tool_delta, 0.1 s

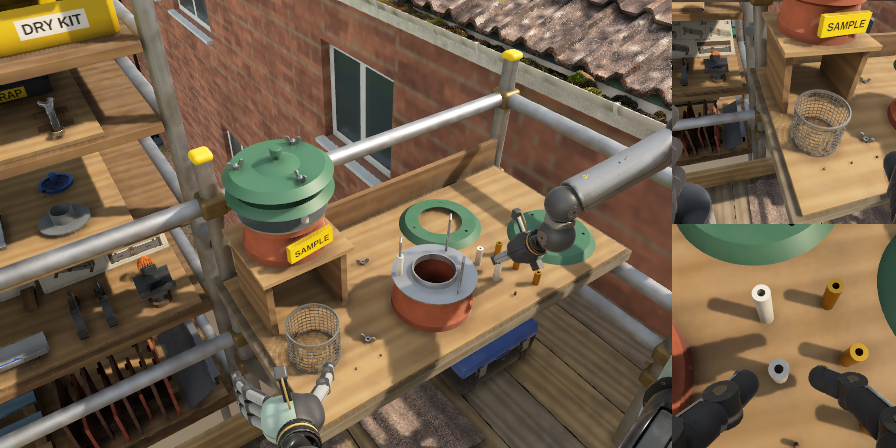R 405 945 1004, -19 80 57, 93 -5 37, 32, tips 0 -26 145, 23 98 133, 0 24 146, -23 98 133. L -111 748 512, -23 40 89, 97 0 25, 126, tips 0 76 145, 23 -74 147, 0 -74 147, -23 -74 147. Base. Camera 1052, -2 63 77, 100 4 0

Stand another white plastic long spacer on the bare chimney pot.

R495498521500500500498t500501500i500504496m500499500r500504496 L500500501500500500500 B500500500
